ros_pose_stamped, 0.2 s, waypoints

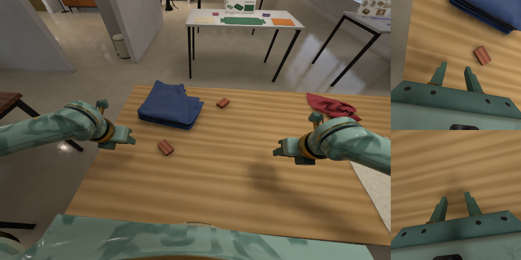R 378 -280 982, 34 0 -94, -2 -100 0, 42. L 380 287 983, 34 -1 -94, 1 -100 1, 43. Base. Camera 122 8 1422, 60 5 -80, 8 -100 0
right_pose: {position: {x: 0.3777, y: -0.2795, z: 0.9823}, orientation: {x: -0.985, y: 0.008, z: -0.171, w: 0.001}}
right_gripper: {position: 0.0415}
left_pose: {position: {x: 0.3802, y: 0.2867, z: 0.9828}, orientation: {x: 0.985, y: 0.005, z: 0.175, w: 0.005}}
left_gripper: {position: 0.0429}
base: {forward: 0.0000, left: 0.0000, turn_left: 0.000}

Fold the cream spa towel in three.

right_pose: {position: {x: 0.3776, y: -0.2806, z: 0.9820}, orientation: {x: -0.985, y: 0.009, z: -0.171, w: 0.002}}
left_pose: {position: {x: 0.3800, y: 0.2856, z: 0.9832}, orientation: {x: 0.985, y: 0.004, z: 0.175, w: 0.004}}
base: {forward: -0.0071, left: -0.0338, turn_left: 0.001}
